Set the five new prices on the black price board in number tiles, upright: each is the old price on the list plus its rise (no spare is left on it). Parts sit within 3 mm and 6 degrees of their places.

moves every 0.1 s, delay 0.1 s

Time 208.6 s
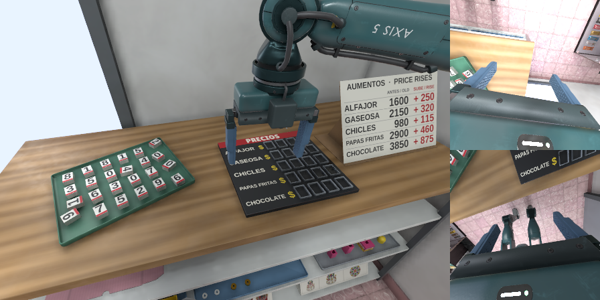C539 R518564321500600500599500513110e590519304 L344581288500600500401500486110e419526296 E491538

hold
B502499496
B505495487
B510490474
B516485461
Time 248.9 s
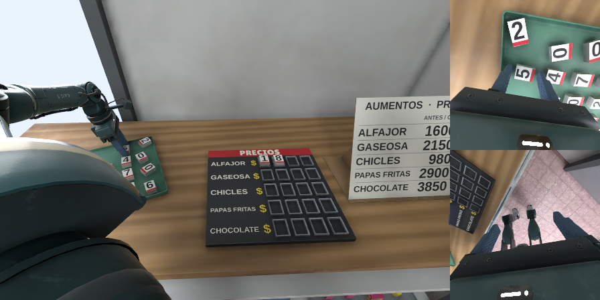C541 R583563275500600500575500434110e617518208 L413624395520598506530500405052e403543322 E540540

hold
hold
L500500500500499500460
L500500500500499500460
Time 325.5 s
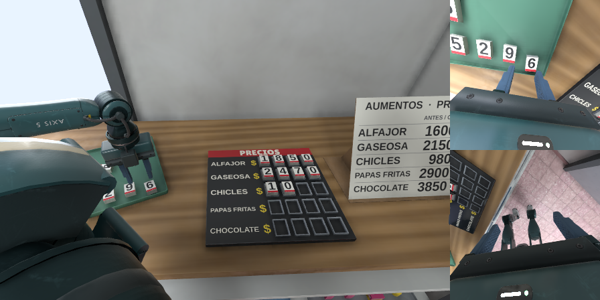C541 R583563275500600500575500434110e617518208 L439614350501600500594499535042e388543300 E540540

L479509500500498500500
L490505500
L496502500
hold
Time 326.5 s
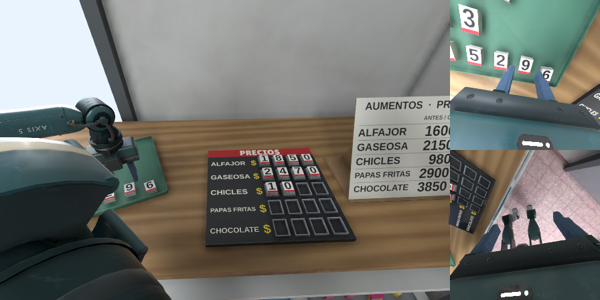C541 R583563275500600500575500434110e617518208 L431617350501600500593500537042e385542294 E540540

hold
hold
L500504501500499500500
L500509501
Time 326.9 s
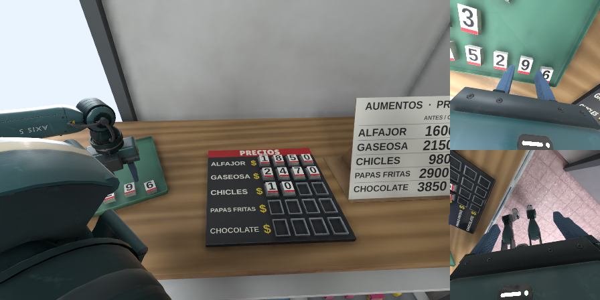C541 R583563275500600500575500434110e617518208 L431617350501600500593499537042e386542294 E540540

L500513501
L500514500
L500512500
L500509500
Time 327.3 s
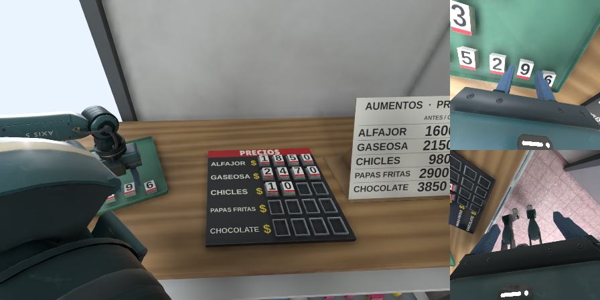C541 R583563275500600500575500434110e617518208 L431623350500600500593500538042e386542296 E540540

L500506500
L500504500
hold
hold
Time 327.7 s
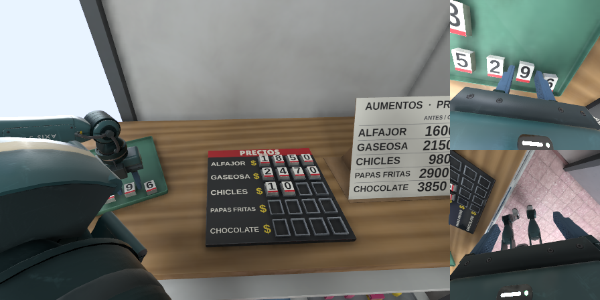C541 R583563275500600500575500434110e617518208 L431625350500600500593500538042e387542297 E540540

L500500500500500500460
L500500500500500500460
L500500500500500500464
hold
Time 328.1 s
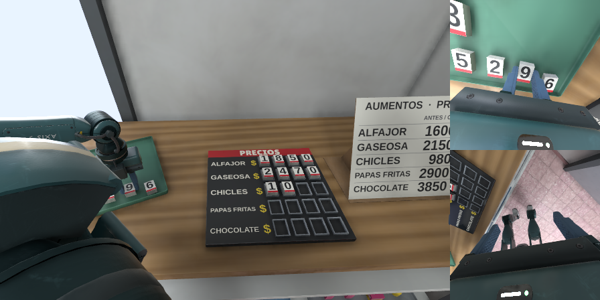C541 R583563275500600500575500434110e617518208 L431625350500600500593500538027e387542297 E540540

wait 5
L499500500
Le500504498
hold
hold
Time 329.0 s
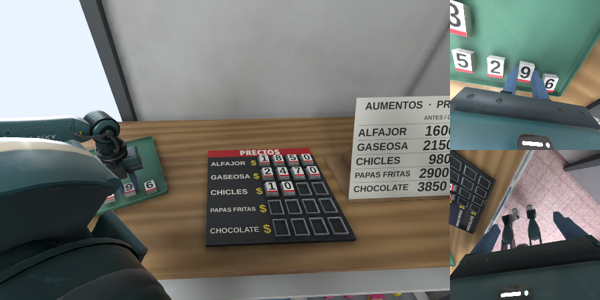C541 R583563275500600500575500434110e617518208 L431625350500600500593500538027e387542297 E540540

L500495500
L500490500
L500486500
L501484500
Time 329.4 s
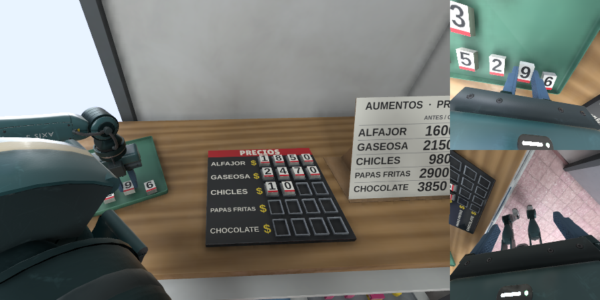C541 R583563275500600500575500434110e617518208 L431622350500600500593500538027e386542296 E540540

L508486500
L518489500500501500500
L534491500500503500500
L548491500500504500500
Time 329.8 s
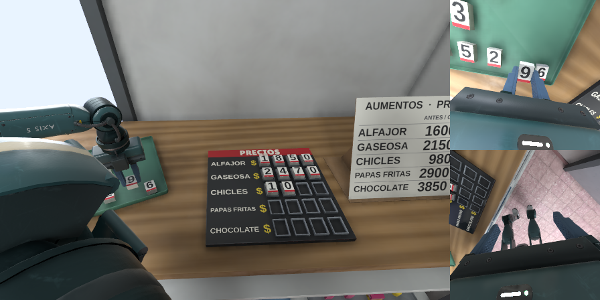C541 R583563275500600500575500434110e617518208 L436616350500600500593500537027e386542296 E540540

L557492500500505500500
L561493500500505500500
L562495500500505500500
L563497499500505499500
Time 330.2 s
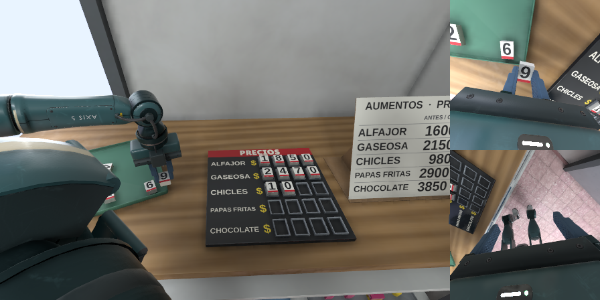C541 R583563275500600500575500434110e617518208 L461613350500600500595500530027e395542313 E540540

L562498499500505499500
L562498500500505499500e547498541
L562499500500506499500e552496537
L561499500500506500500e555497532
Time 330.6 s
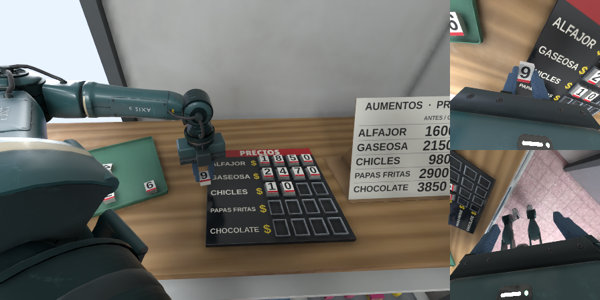C541 R583563275500600500575500434110e617518208 L489613350500600500598500522027e414543332 E540540

L561499499500505500500e556499526
L562498500500505499500
L562499500500505499500
L561501499500505499500
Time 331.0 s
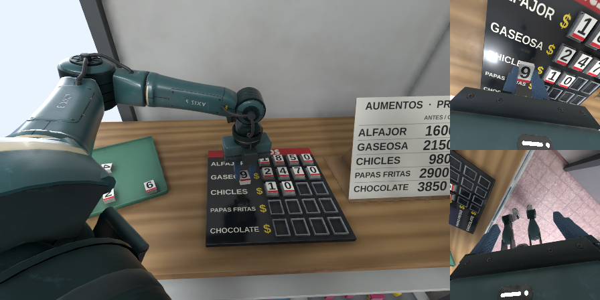C541 R583563275500600500575500434110e617518208 L516612349500600500599500514027e440542343 E540540

L562503500500505499500
L561505500500505500500
L556506500500505500500
L548507500501504499500
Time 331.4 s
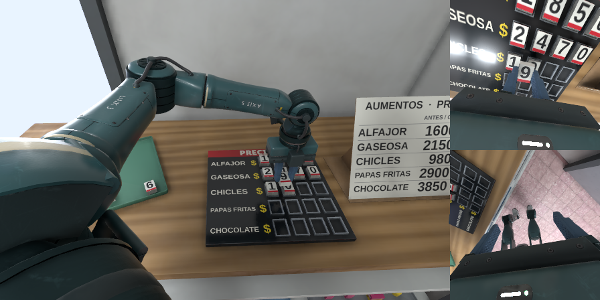C541 R583563275500600500575500434110e617518208 L543613349499600499600501507027e467544345 E540540

L534508500501503499500
L520508501
L509506501500501499500
hold
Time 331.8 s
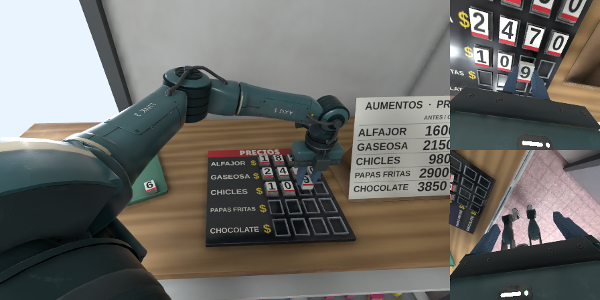C541 R583563275500600500575500434110e617518208 L556617349500600500600500503027e483547341 E540540

hold
hold
hold
L499503502
L498506503500499500500
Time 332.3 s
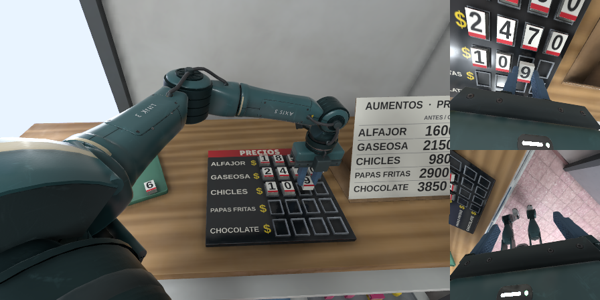C541 R583563275500600500575500434110e617518208 L556617349501600500600499502027e483547341 E540540

L499509502
L500509500
L500509499
L500508500
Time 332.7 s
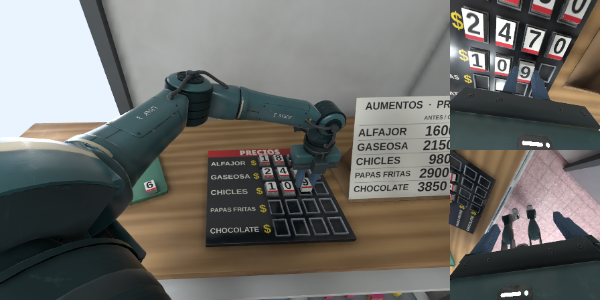C541 R583563275500600500575500434110e617518208 L556620349501600500600499503027e483549341 E540540

L500507500
L500507500
hold
hold
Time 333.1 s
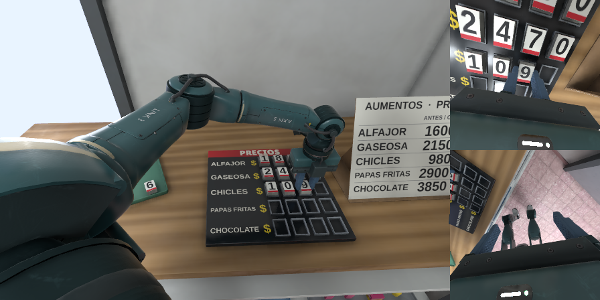C541 R583563275500600501575500434110e617518208 L556623349501600500600499503027e484550341 E540540

L499502501500500500510
L499500501500500500509
hold
hold
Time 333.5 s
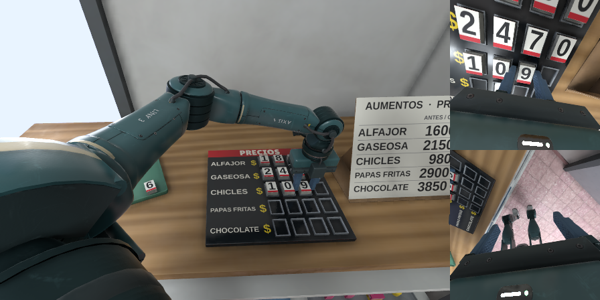C541 R583563275500600500575500434110e617518208 L556623349500600500600500503036e483550341 E540540

L500495499
L500490500
L500485500e499490501
L499483500e499488502
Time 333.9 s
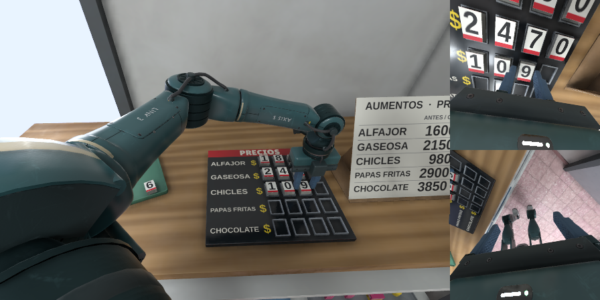C541 R583563275500600500575500434110e617518208 L556621349501600500600499503036e483549341 E540540

L492487501
L482491501501499501506
L465492503501498500500
L448494504502498500500
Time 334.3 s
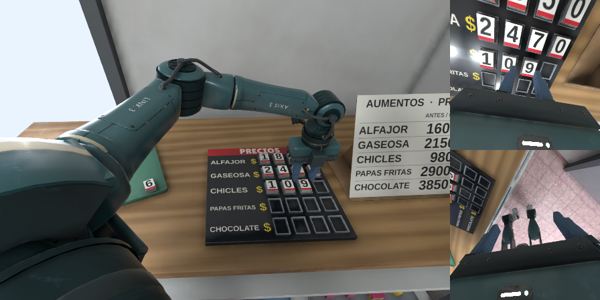C541 R583561275500600501575500434110e617517208 L552613350500600501600500504038e479543343 E540540

L439494505502497500500
L436494505502497501500
L434495505502497501500
L433496506502497501500e437496489
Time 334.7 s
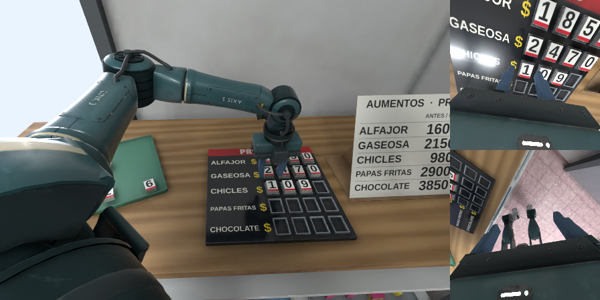C541 R583561275500600500575500434110e617517208 L527611352500600504600499508042e454541345 E540540

L434497506502497501500e440496482
L434499505502497501500
L434501505502497501500
L434500505502497501500
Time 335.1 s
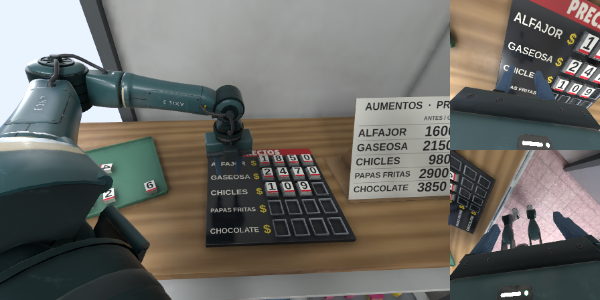C541 R583563275500600500575500434110e617518208 L498611354500600507599499513042e426541338 E540540

L434500505502497501500
L435500505502497501500
L435500506502497501500
L434500505502496501500e465504452
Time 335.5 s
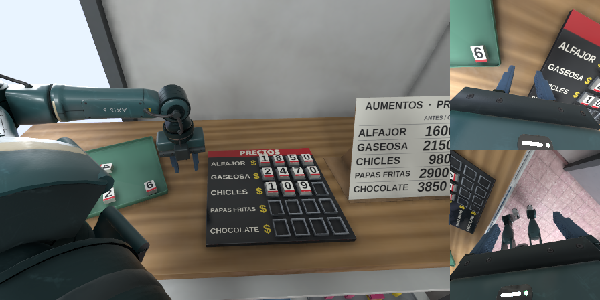C541 R583563275500600500575500434110e617518208 L469611357499599511599499517042e403542321 E540540

L434500505502496501500e470504453
L435500505502497501500e476503455
L434500505502497502500e481504457
L434500505502497502500
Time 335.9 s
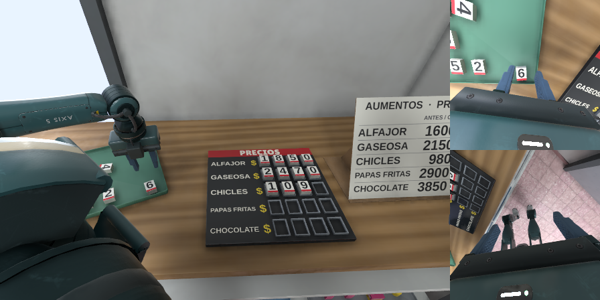C541 R583563275500600500575500434110e617518208 L440611359498599513598499522042e388544301 E540540

L434502505502497501500
L434504505503497501500
L435505505503497501500e495503476
L435506505502497501500e497505483
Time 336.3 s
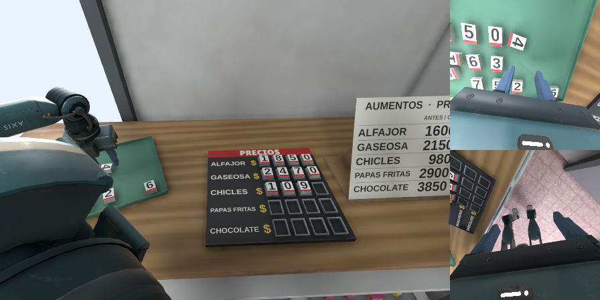C541 R583563275500600500575500434110e617518208 L411612361496599517596499526042e383544286 E540540

L440507505502497501500e499504491
L448506504502497502500e499502494
L463506503e500504499
L478506502501499501500e500504500
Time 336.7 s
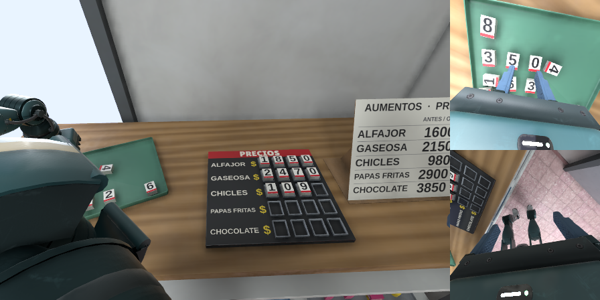C541 R583563275500600501575500434110e617518208 L385615364494598519595499531042e382546280 E540540

L490503501e500499501
L497501500e500501500
hold
hold
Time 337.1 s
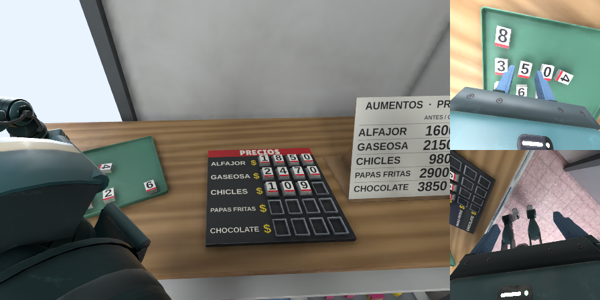C541 R583562275500600501575500434110e617518208 L379616364494598520595500531042e382546280 E540540

L502506500500499500500
L503511499
L502514499500499500500
L501515500
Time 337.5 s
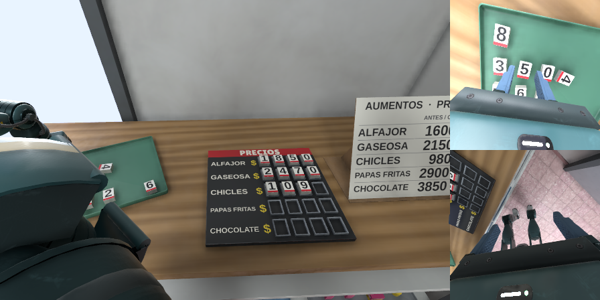C541 R583563275500600500575500434110e617518208 L380618364493598520595500532042e382547281 E540540

L500514500
L500511500
L500507500
L500504500
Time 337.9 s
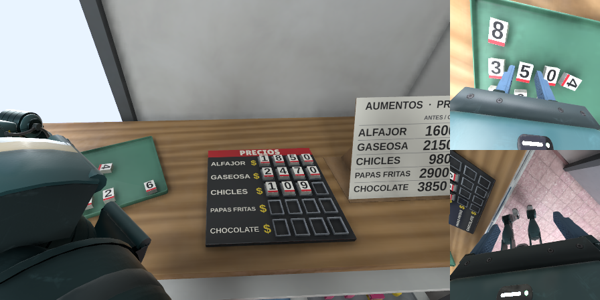C541 R583563275500600500575500434110e617518208 L380624364493598520594500533042e383548282 E540540

L500502500
hold
hold
L500500500500500500460
L500500500500500500460
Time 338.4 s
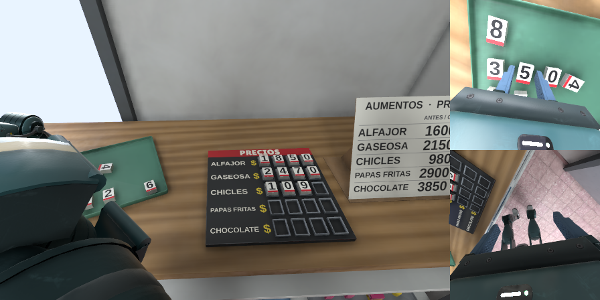C541 R583563275500600500575500434110e617518208 L380625364493598520594500533042e383548282 E540540

L500500500500500500460
L500500500500500500467
hold
hold
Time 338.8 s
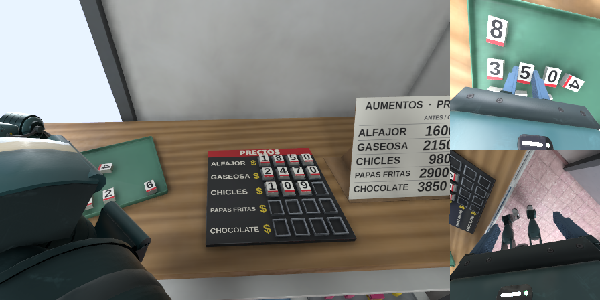C541 R583563275500600500575500434110e617518208 L380625364493598520594500533027e383548282 E540540

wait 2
L500495500
L500490500
L500486500e499499495
L501484500e499500496
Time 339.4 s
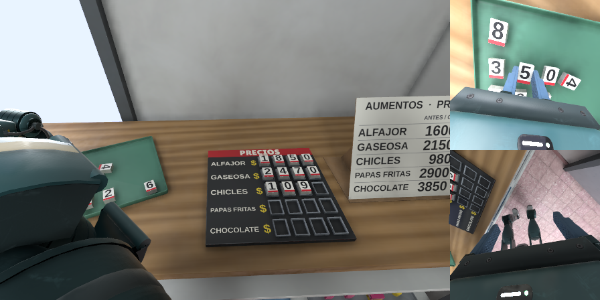C541 R583563275500600500575500434110e617517208 L380622364493598520594500533027e382547282 E540540

L508486500
L518491499500501500500
L535494497500502500500
L551494497500502500500e501499504
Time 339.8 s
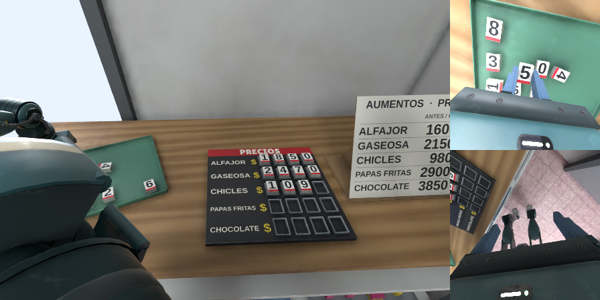C541 R583562275500600501575500434110e617517208 L386616363493598520595500532027e382545280 E540540

L560493497500503500500
L564494496500503499500
L565495495499503499500e504498521
L565495496499503499500e506501526
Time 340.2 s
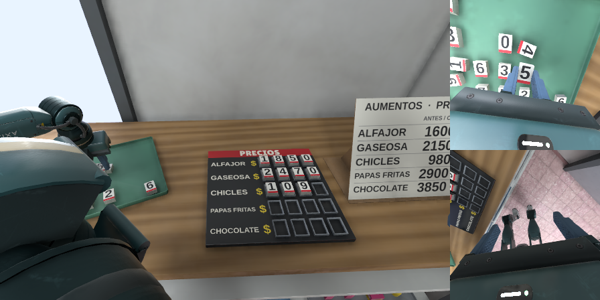C541 R583563275500600500575500434110e617518208 L412615361494598520596500528027e383545284 E540540

L565496496500504499500e509502531
L564497496500504500500
L564498496500503500500
L565499495499503499500
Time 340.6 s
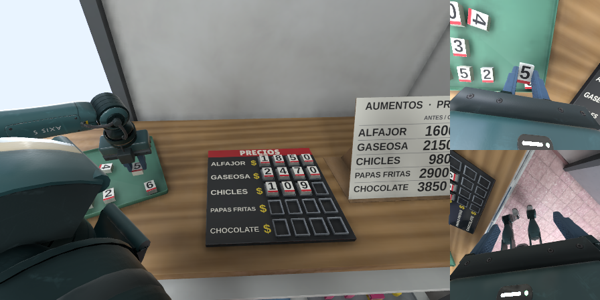C541 R583563275500600500575500434110e617518208 L440613360495598521597500523027e387545298 E540540

L565500495499503499500
L565499496500503499500
L565499496500503499500
L565500495500503500500
